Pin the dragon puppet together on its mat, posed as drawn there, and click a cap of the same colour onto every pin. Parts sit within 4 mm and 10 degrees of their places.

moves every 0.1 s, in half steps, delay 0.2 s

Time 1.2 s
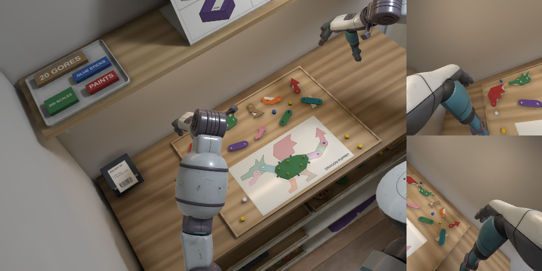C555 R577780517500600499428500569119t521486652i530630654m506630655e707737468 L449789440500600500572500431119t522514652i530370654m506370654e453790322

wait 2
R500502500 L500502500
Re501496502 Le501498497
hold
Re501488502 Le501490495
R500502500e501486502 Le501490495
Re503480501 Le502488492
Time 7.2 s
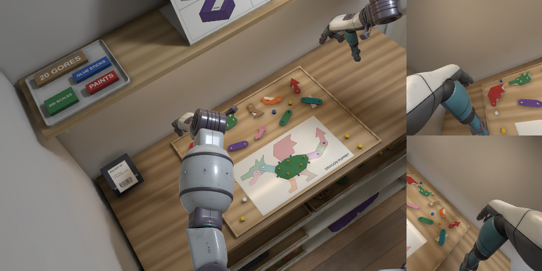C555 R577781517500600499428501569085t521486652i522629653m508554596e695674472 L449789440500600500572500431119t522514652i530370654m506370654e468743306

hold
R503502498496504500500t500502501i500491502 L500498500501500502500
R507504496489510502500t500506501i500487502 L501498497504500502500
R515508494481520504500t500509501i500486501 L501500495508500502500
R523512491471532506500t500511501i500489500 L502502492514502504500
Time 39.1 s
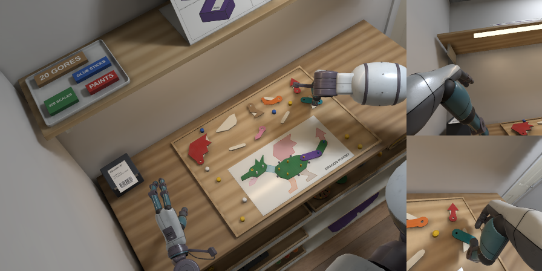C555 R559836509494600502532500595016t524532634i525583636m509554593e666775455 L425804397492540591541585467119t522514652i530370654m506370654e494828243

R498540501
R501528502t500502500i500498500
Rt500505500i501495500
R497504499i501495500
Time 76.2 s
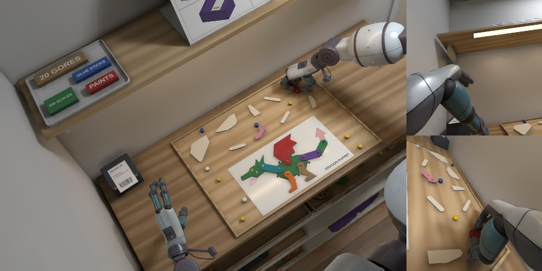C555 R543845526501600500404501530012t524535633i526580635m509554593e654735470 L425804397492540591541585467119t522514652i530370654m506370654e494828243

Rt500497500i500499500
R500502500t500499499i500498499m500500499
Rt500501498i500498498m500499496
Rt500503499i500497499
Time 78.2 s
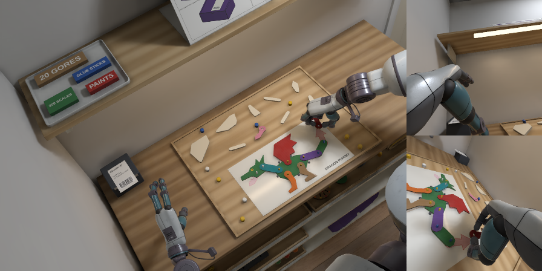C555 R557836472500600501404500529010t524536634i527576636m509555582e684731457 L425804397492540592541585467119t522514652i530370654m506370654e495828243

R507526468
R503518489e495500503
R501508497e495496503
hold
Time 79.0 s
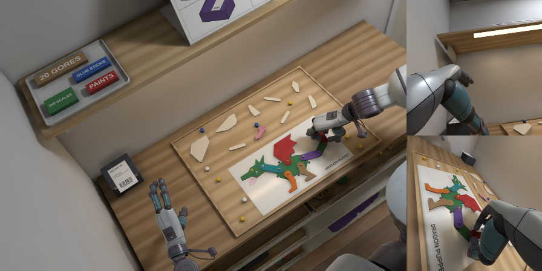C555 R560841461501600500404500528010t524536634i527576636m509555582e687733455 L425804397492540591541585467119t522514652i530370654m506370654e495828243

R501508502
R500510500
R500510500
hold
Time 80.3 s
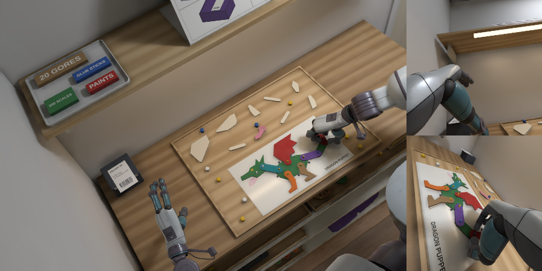C555 R560844461500600500404500529010t524536634i527576636m509555582e686734456 L425804397492540591541585467119t522514652i530370654m506370654e495828243

Rt500498500i500502500
Rt500496500i499506500m500499505
Ri499506500m500500507
Rt500499499i499505499m500500507
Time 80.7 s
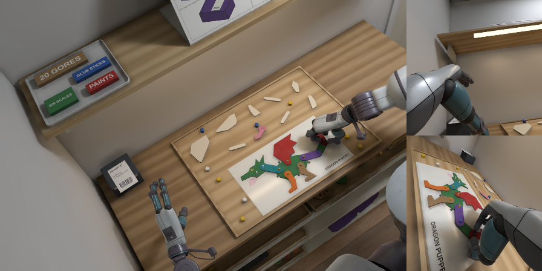C555 R560844461500600500404500529011t524535634i527578636m509555582e686734456 L425804397492540591541585467119t522514652i530370654m506370654e495828243

Rm500500505
R500496500t500501500
R498482501m500500502
R492466502
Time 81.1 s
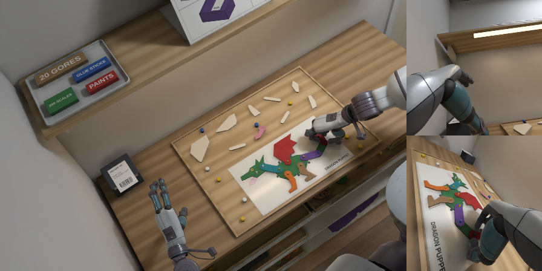C555 R560844461500600500404500529017t524532633i525584635m509554591e686734456 L425804397492540591541585467119t522514652i530370654m506370654e495828243

R467460515
R436466529
R409480539e417492549
R398494544e401492553
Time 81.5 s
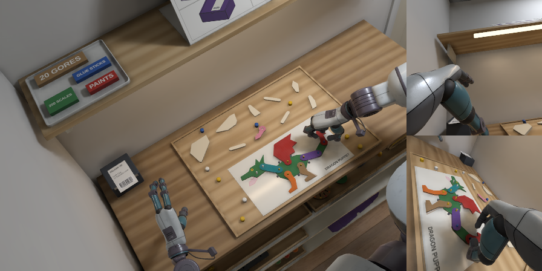C555 R557838463500600500404500529017t524532633i525584635m509554592e685733456 L425804397492539592541585467119t522514652i530370654m506370654e495828243

R393498547e394496548
R395498546e396500540
R396496545e397498535
R400502543e397500530
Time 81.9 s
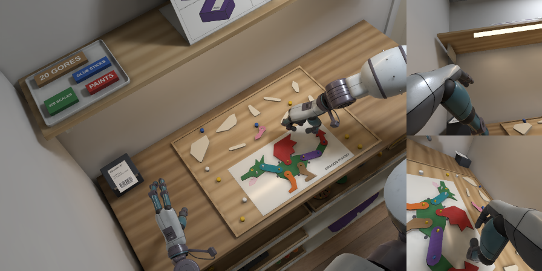C555 R537836471501600499404501529017t524532633i525584635m509554592e666732466 L425805397492540591541585467119t522514652i530370654m506370654e494828242

R403502543e403500525
R409498542e412500517
R432502531e432502510
R456502519
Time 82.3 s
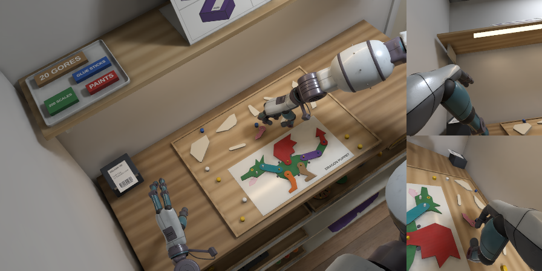C555 R515836480501600499404501529017t524532633i525584635m509554592e644731473 L425804397492540591541585467119t522514652i530370654m506370654e494828243

R480502509i500499500
hold
hold
hold
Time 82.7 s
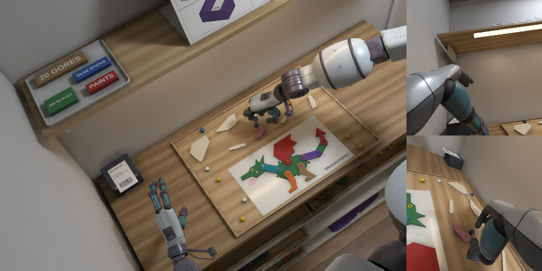C555 R504836485501600499404501529017t524532633i525584635m509554593e633731474 L425805397492540591541585467119t522514652i530370654m506370654e495828243

R498508492
R498516485
R498532485
R499540494500498500500
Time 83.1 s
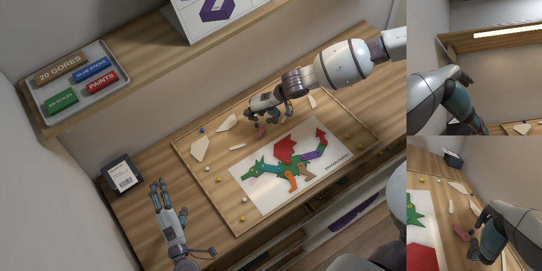C555 R505836485500600500404500529016t524532633i526583635m509554593e633731474 L425804397492540591541585467119t522514652i530370654m506370654e495828243

R499538498
R498526501t500502500i500499500
Rt500505500i500495500
R501506497
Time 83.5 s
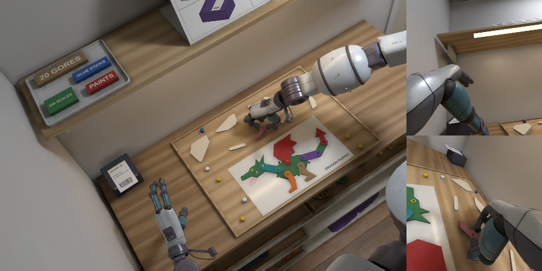C555 R504844483501600500404501528016t524532633i526583635m509554593e631736474 L425805397492540591541585467119t522514652i530370654m506370654e494828243

Ri500495500
Rt500502500i500495500
Rt500497500i500499500
Rt501500499i501498499m500500498
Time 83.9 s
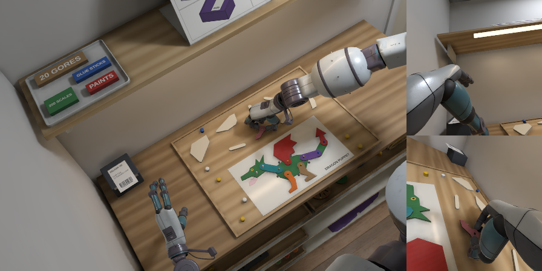C555 R504846482500600500404500528009t524537633i526579635m509554593e631737474 L425804397492540591541585467119t522514652i530370654m506370654e494828243

Rt501501498m500499496
Rt500503499i500497499
R500496500t500503499m500500496
R500484500m500500496
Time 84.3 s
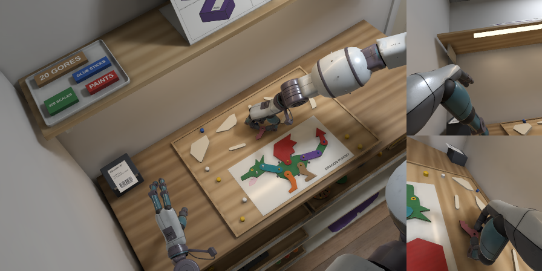C555 R504846482500600500404500528010t524536633i527577635m509554590e631737474 L425804397492540591541585467119t522514652i530370654m506370654e495828243

R500470496t500504499m500500496e505480501
R494458474m500500496e505478501
R489456446m500501497e505486501
R483470420500502500500e498502501
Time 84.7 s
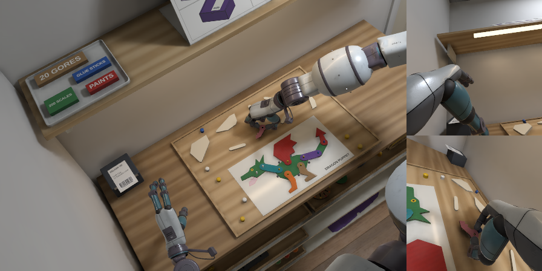C555 R504842482500600500404500528009t524536633i526577635m509554585e632735474 L425804397492540591541585467119t522514652i530370654m506370654e494828243

R481488404e488514500
R480500398e479522501
R480500398e474522499
R481504397500502500500e469526499
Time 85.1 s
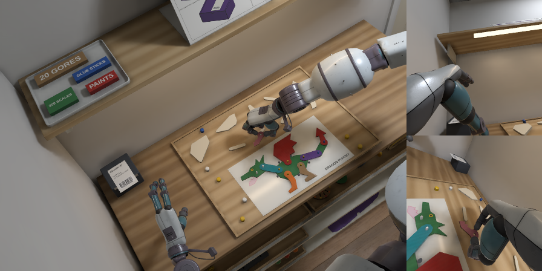C555 R501836467500600500404500529010t524536633i526577635m509555582e631735474 L425804397492540591541585467119t522514652i530370654m506370654e494828243

R479500401500502500500
R483510408
R484514421
R491522450
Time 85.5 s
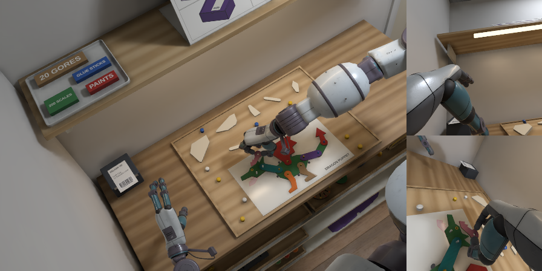C555 R497836446500600500405500531010t524536633i526577635m509555582e625740474 L425804397492540591541585467119t522514652i530370654m506370654e494828243

R497526476e482518497
R500520493
hold
hold
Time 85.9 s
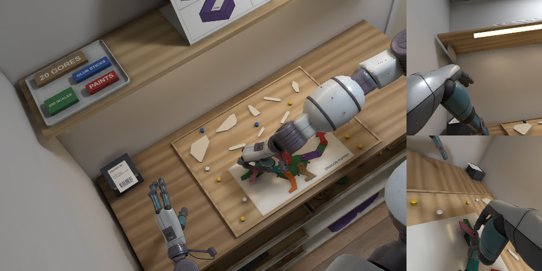C555 R495840434500600500405500531010t524536633i526577635m509555582e619746473 L425804397492540591541585467119t522514652i530370654m506370654e494828243

hold
R498502501500504500500
R498504501
R500506500
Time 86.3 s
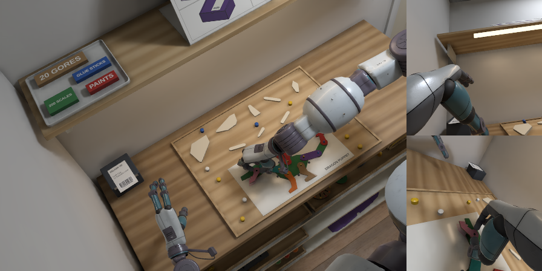C555 R495841434500600500405500531010t524536633i526577635m509555582e619746473 L425804397492540591541585467119t522514652i530370654m506370654e494828243

R500506500
R500508500
R500510500
hold
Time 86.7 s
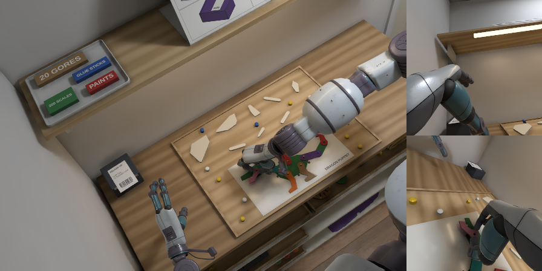C555 R495842434500600500405500532010t524536633i526577635m509555582e619747473 L425804397492540591541585467119t522514652i530370654m506370654e494828243

hold
R499500498
hold
hold
hold
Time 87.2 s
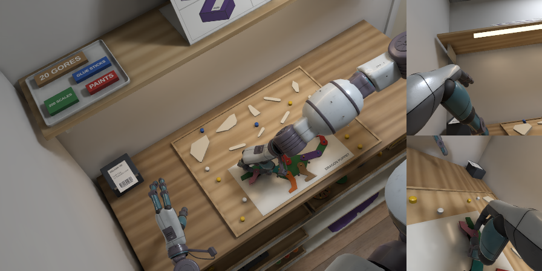C555 R495844434500600500405500532010t524536633i526577635m509555582e619748473 L425804397492540591541585467119t522514652i530370654m506370654e494828243

R500504500
R500506500
R500508500
R500506500t501502499
Rt500501500i500499500
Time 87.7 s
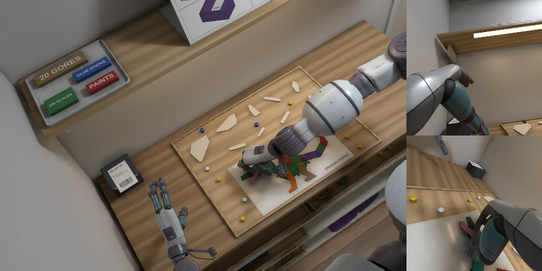C555 R495844434500600500405500532010t524536633i526577635m509555582e619749473 L425804397492540591541585467119t522514652i530370654m506370654e494828243

R500500500t500499500i500501500
R500498500
Rt500498500i500502500
Rt500496500i499506500m500500505
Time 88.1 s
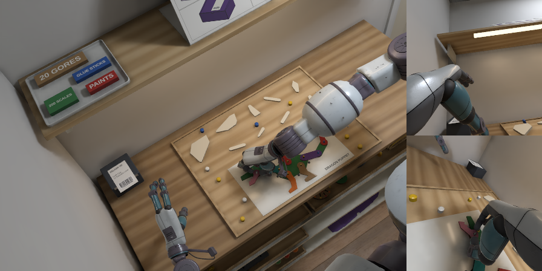C555 R495845434500600500405500532010t524536633i526577635m509555582e619749473 L425804397492540591541585467119t522514652i530370654m506370654e494828243

Rt500497500m500500507
Rt500499500m500500507
R500498500m500500505
R500486500m500500503
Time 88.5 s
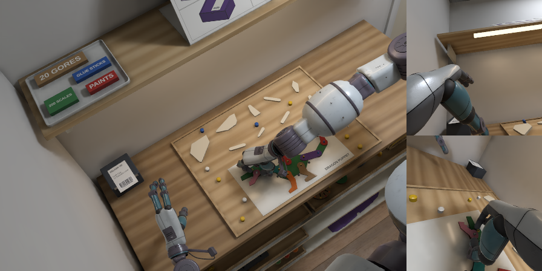C555 R495845434500600500405500532016t524533633i526583635m509554587e619749473 L425804397492540591541585467119t522514652i530370654m506370654e494828243

R498472497500502500500t500502500i500498500m500500502
R492460482t500501500i500499500e486480504
R482460462500504500500t500502499i500497499m500500499e469484502
R468472438500506500500t500501500i500498500m500500501e447502496
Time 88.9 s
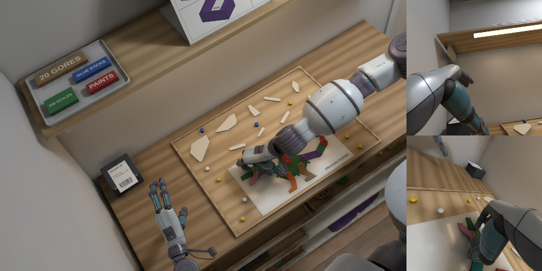C555 R495842434500600500405500533015t524533633i525583635m509554592e619748473 L425804397492540591541585467119t522514652i530370654m506370654e494828243

R459486422500506500500t500499500i500499500e429518490
R461500421499506498500t500501500i500498500m500500499e425524486
R467504431500506500500t500500501i500499500m499500500e432526487
R475506450500506500500t501500500e449522488
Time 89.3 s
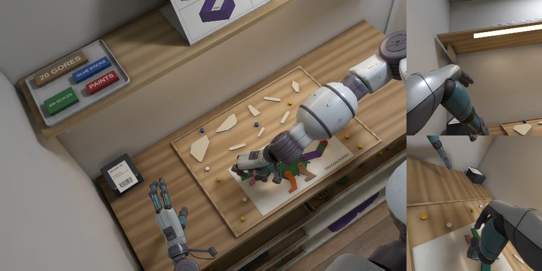C555 R489836422500600500407500536013t524535633i526581635m509554593e609748472 L425804397492540592541585467119t522514652i530370654m506370654e494828243

R485510467500504500500t500502499i500497499m500500499
R492504486t500500499i500499500m500500501
R500502496t500502499i500498499m500500499
Rt500501501i500501501m500500501
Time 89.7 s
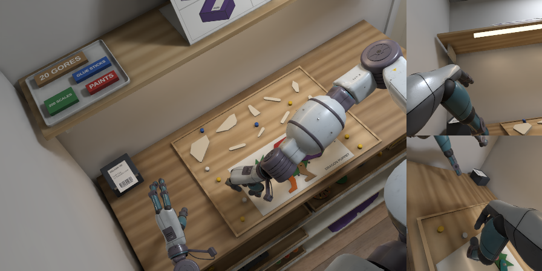C555 R484837411500600500408500540011t524535633i526579635m508554592e598752470 L425804397492540591541585467119t522514652i530370654m506370654e494828243

Rt500501501
R499502498
R497506490i500501500
R494514485
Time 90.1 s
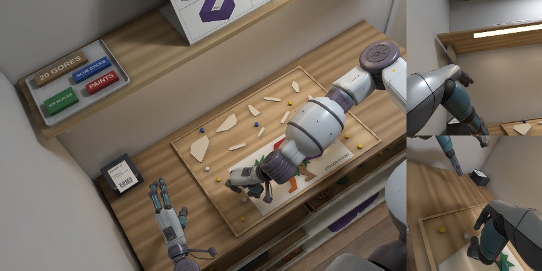C555 R484837411500600500408500540010t524537633i526579636m508554593e597753470 L425804397492540591541585467119t522514652i530370654m506370654e494828243

R495528487
R496540493
R499538498e494518494
R501526502t500502500i500498500
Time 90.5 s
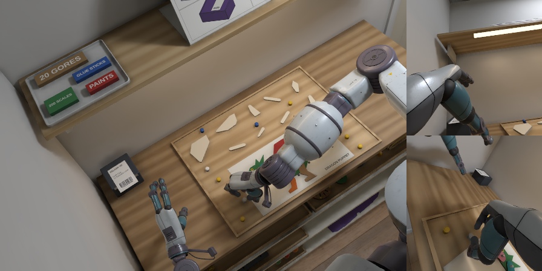C555 R483842408500600500408500540010t524537633i526580636m508554593e596756469 L425804397492540591541585467119t522514652i530370654m506370654e494828243

R500510500t500505500i501495500
hold
R499500498i501495500
Rt500502500i500495500
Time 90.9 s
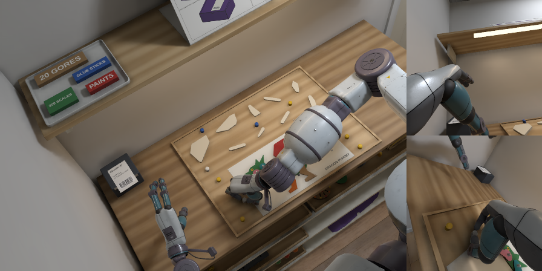C555 R483846408500600500408500540005t524540633i527577636m508554593e595758468 L425804397492540591541585467119t522514652i530370654m506370654e494828243

Rt500499499i500499499
Rt500500499i500499499m500500497
Rm500500496
Rt500503499i500497499m500500496
